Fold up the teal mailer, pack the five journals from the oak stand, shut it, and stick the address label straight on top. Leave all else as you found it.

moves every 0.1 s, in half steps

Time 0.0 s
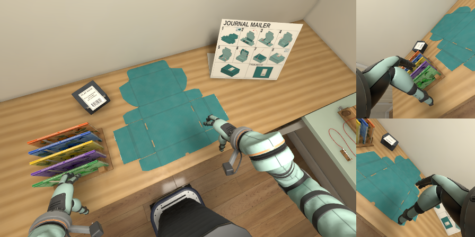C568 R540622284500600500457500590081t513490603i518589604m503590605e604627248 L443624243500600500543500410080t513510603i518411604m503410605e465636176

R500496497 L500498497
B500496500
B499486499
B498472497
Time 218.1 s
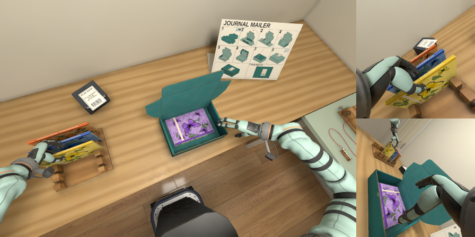C568 R563645297461590518417457537081t512490603i518588605m504589605e653629234 L406654276524597510539500408028t513482605i517442606m504441605e401603176

L500522497t500495500i501506500m500505500
L500518497t500495500i501506500m500506500
L500514497t500495500i500506500m500506500
Lt500495500i500506500m500506500
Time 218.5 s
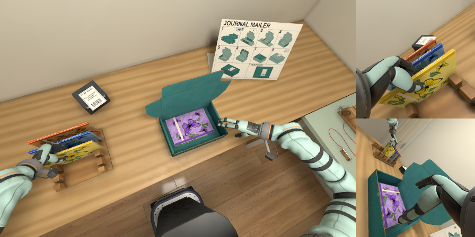C568 R563645297461590518417457537081t512490603i518588605m504589605e653629234 L406658276524597510539500408015t513477605i518449606m504448606e401606176

Lt500495500i500506500m500506500
Lt500494500i500507500m500506500
Lt500494499i500501499m500500499
Lt500496500
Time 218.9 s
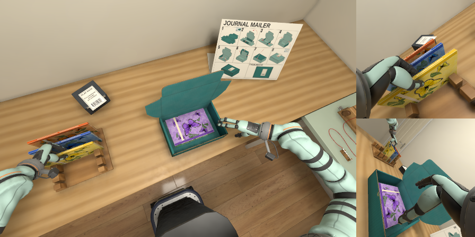C568 R563645297461590518417457537081t512490603i518588605m504589605e653629234 L406659276524597510539500408005t513472605i518454606m504453606e401606176

Lt501489496i499510496m500505497
Lt502480491i498518493m500510496
Lt503473486i498523490m501513495
Lt503472486
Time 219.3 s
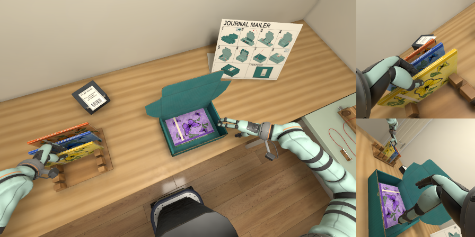C568 R563645297461590518417457537081t512490603i518588605m504589605e653629234 L406659276524597510539500408002t513470604i519456606m504455605e401606176

Lm501509495
hold
hold
hold
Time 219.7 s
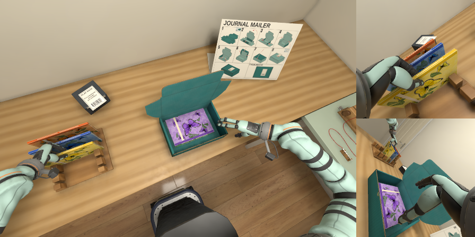C568 R563645297461590518417457537081t512490603i518588605m504589605e653629234 L406659276524597511539500408002t513470604i517456606m505455605e401606176

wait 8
Lt504472486
hold
hold
hold
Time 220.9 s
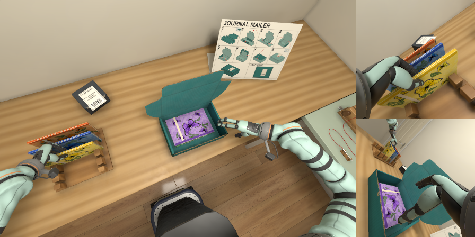C568 R563645297461590518417457537081t512490603i518588605m504589605e653629234 L406659276524597511539500408002t513470604i517456606m505455605e401606176

L503476498
L503450498
L500422497
L506404498
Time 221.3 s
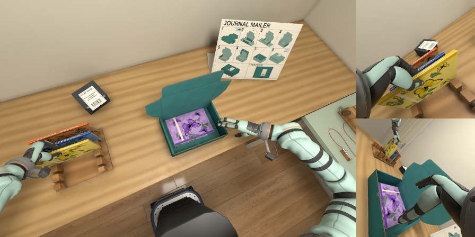C568 R563645297461590518417457537081t512490603i518588605m504589605e653629234 L406646276524597511539501408002t513470604i517456606m505455605e401601175

L533410506
L561430513
L581460521500502500500
L596486525
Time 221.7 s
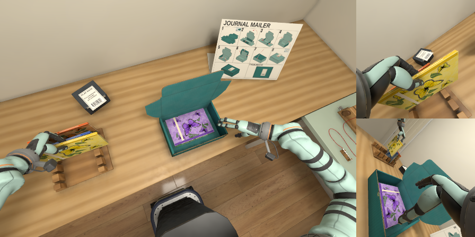C568 R563645297461590518417457537081t512490603i518588605m504589605e653629234 L421635280524597510539500408002t513470604i517456606m505455605e401597180

L602496526503502500500e512504551
L601494524
L602494523503502500500
L602496523
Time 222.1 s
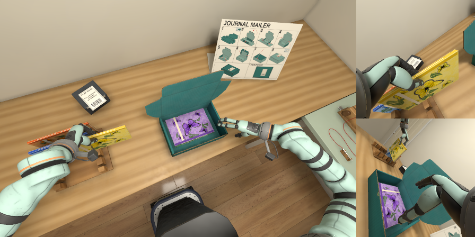C568 R563645297461590518417457537081t512490603i518588605m504589605e653629234 L444634286523597512538502407002t513470604i517456606m505455605e405598192

L601496524503500500500
L601496524504500499500
L602496523504502499500
L601494524503502500500t505472486m498509496
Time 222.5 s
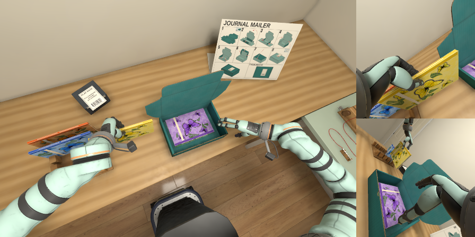C568 R563645297461590518417457537081t512490603i518588605m504589605e653629234 L466635292523596514537504407002t513470604i517456606m505455605e412600208

L601496524503502500500
L599496523
L599496523503502500500m501507497
L599494523
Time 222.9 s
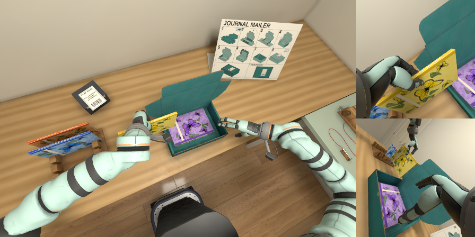C568 R563645297461590518417457537081t512490603i518588605m504589605e653629234 L489634299522596515536506407002t513470604i517455606m502455605e425600223

L599494523503500500500
L599494523506500501500
L599496523
L598496524503502500500
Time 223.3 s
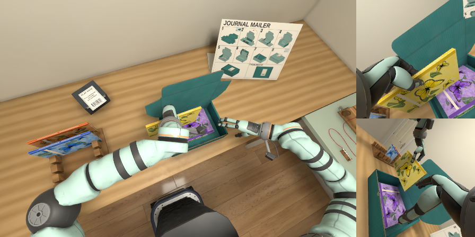C568 R563645297461590518417457537081t512490603i518588605m504589605e653629234 L511634305521596516536508407002t513470604i517455606m503455606e444599235

L598496524503502500500
L595496523504502499500
L582494518
L560494512
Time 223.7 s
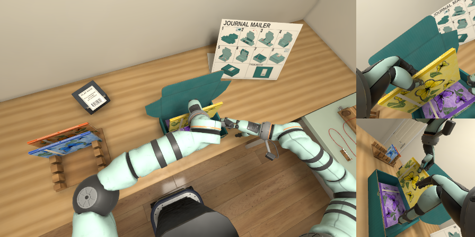C568 R563645297461590518418457537081t512490603i518588605m504589605e653629234 L531634310521596517535509407002t513470604i517455606m503455606e463599242

L531496505503500500500
L507496500
hold
hold
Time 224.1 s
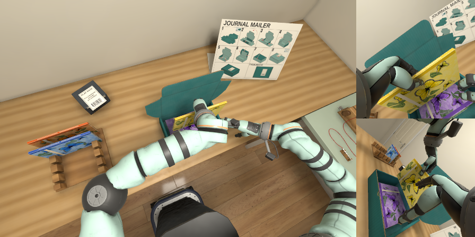C568 R563645297461590518417457537081t512490603i518588605m504589605e653629235 L534634311521596518535510407002t513470604i517455606m503455606e468599243

hold
Lt503473486i498521489m501508496
L498496497
L496496498
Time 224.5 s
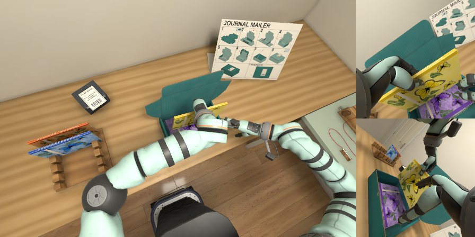C568 R563645297461590518418457537081t512490603i518588605m504589605e653629234 L533634311521596518535510407002t513470604i518456606m503455606e468599243

hold
Li497519490m501509495
hold
hold
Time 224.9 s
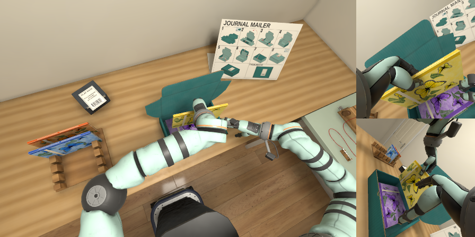C568 R563645297461590518418457537081t512490603i518588605m504589605e653629234 L533634311521596518535510407002t512470604i519456606m504454606e468599243

hold
Lt505473487m500511494
hold
hold
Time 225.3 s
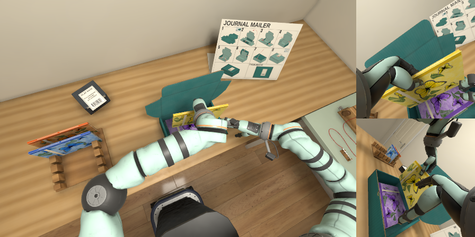C568 R563645297461590518418457537081t512490603i518588605m504589605e653629234 L533634311521596518535510407002t513470604i519456606m506454606e468599242

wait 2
Lm498512493
hold
Lt505473487m499511494
Lm502508496
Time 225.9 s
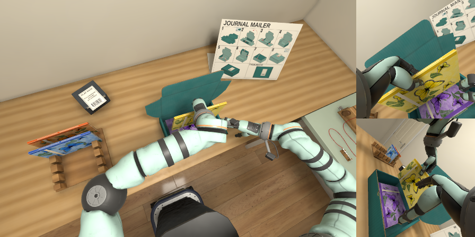C568 R563645297461590518418457537081t512490603i518588605m504589605e653629234 L533634311521596518535510407002t513470604i519456606m501455605e468599242

Lm503506497
hold
Lm501508496
hold
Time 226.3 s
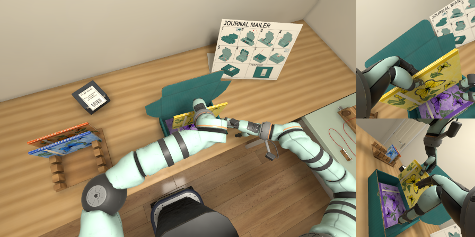C568 R563645297461590518418457537081t512490603i518588605m504589605e653629234 L533634311521596518535510407002t513470604i519456606m503454605e468599242

hold
hold
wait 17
Lt503473487i497520490m501509496
hold
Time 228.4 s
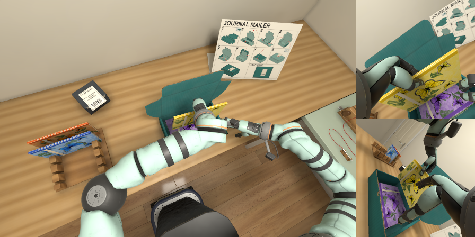C568 R563645297461590518418457537081t512490603i518588605m504589605e653629234 L533634311521596518535510407002t513470604i519456606m502455605e468599242

hold
hold
Li498521489m502509495
hold
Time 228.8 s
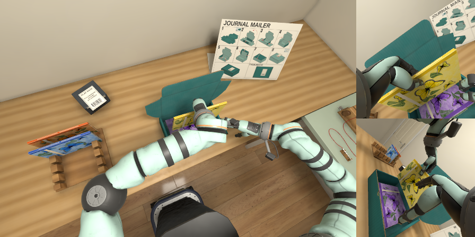C568 R563645297461590518418457537081t512490603i518588605m504589605e653629234 L533634311521596518535510407002t513470604i518456606m503455606e468599242

hold
hold
hold
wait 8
L495522506510500503500e500510500
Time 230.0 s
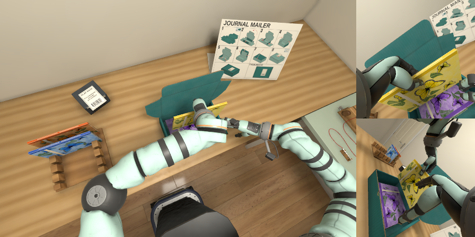C568 R563645297461590518418457537081t512490603i518588605m504589605e653629234 L533635312520596519535511407002t513470604i518456606m503455606e468599242

L490548517522500507500
L489562520529500509500
L492568516531500510500
L498568501533500511500
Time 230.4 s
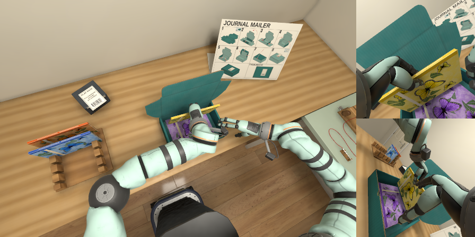C568 R563645297461590518418457537081t512490603i518588605m504589605e653629235 L531650317513591539533533412002t513470604i518456606m503455606e468607242

L504566485534500513500e514550492
L505556477533500511500e516548491
L507546473531500510500e517548490
L507532475526500509500
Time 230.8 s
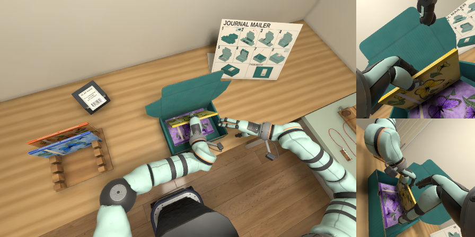C568 R563645297461590518418457537081t512490603i518588605m504589605e653629234 L533661313505580560529556422002t513470604i518456606m503455605e470618240

L506520481519500506500
L500508490510500503500
hold
L499498498
hold
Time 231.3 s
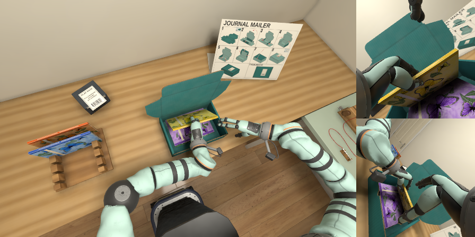C568 R563645297461590518418457537081t512490603i518588605m504589605e653629235 L533663311504576565528562426002t513470604i518456606m503455605e472622239

hold
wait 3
L500508490496496501500t502483493i499513494m500506497
L503518483490492503500t500497499i500502499m500501499
L504522482487492502500t500501500i500499500m500499500
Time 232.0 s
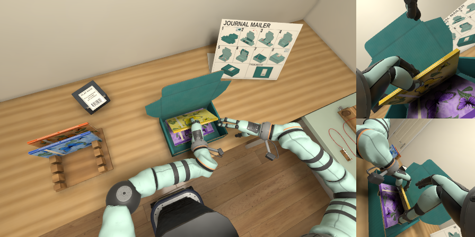C568 R563645297461590518418457537081t512490603i518588605m504589605e653629235 L534665310501579562529559425004t513473605i520457605m503456605e473624238

L504520482487494502500i498497500m500498500
L506520484485494503500t500500499i499497500m500497500e519506499
L504522485484492502500t500500499i499497500m500497500e520506498
L504524488486492500500t501504499i500490500m500492500e521510495
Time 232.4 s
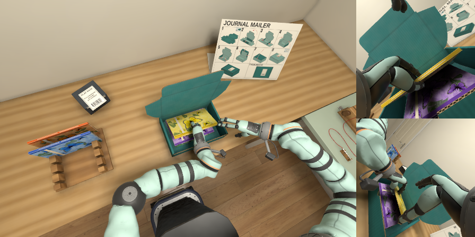C568 R563645297461590518418457537081t512490603i518588605m504589605e653629235 L535671306497585553533551420012t512476604i518453605m503451605e476626238

L503524490487494502500t501509499i500482499m501487499
L501522492487494502500t501516499i499478498m501480498
L500520493485494503500t501517500i500486500m500485500
L501520494485494503500t500514499i500494500m500493500
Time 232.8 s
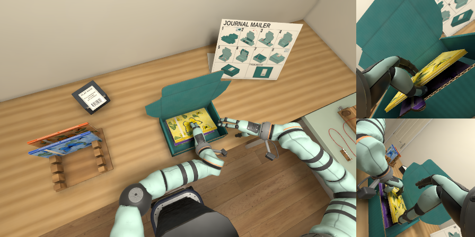C568 R563645297461590518418457537081t512490603i518588605m504589605e653629235 L535677305493590543536543417045t513491604i517432604m504433604e480629237

L500522497487494502500t500509499i500500501m500499501
L499520498487494502500t500504500m500501501
L499514496487494502500t500496501
L500506493487494502500t500491501e520490503
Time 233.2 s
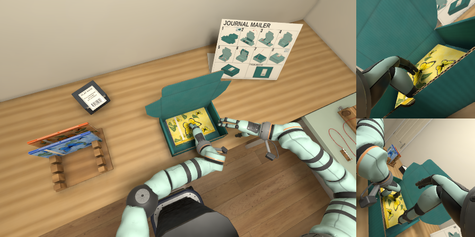C568 R563645297461590518418457537081t512490603i518588605m504589605e653629235 L536683304489594533539534415053t513498604i517432605m504432605e485630236

L501492492487496502500
L499458496491500501500e496464515
L494424499497506500500e476460517
L487406502500508500500
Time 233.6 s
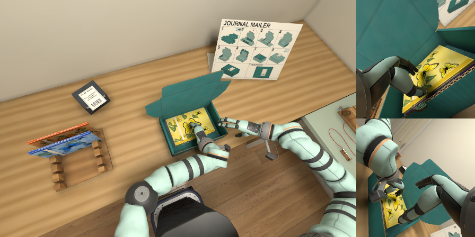C568 R563645297461590518418457537081t512490603i518588605m504589605e653629235 L536675304489596527539529412045t513490604i517432605m504432606e483624238

L474400501500508500500
L446418497498508497500
L418444492498504494500e404476502
L400464487497502492500e394482492
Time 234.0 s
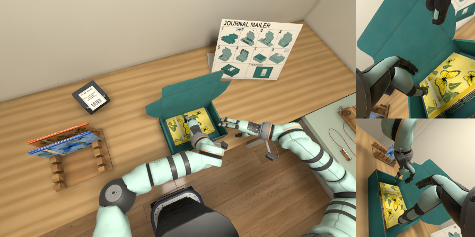C568 R563645297461590518418457537081t512490603i518588605m504589605e653629235 L525658303492596526535527410045t513490604i517432605m504432606e467617240

L394478485494500492500e396490481
L392482483494498492500e399492471
L392482483497498492500e401490465
L392484483495500493500
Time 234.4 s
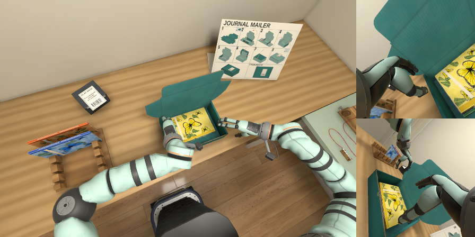C568 R563645297461590518418457537081t512490603i518588605m504589605e653629234 L502654300499597524536523410045t513490604i517432605m504432606e443615234

L391484484494500492500
L391484484494500492500
L394484485495500493500
L394482485495498493500e428478436
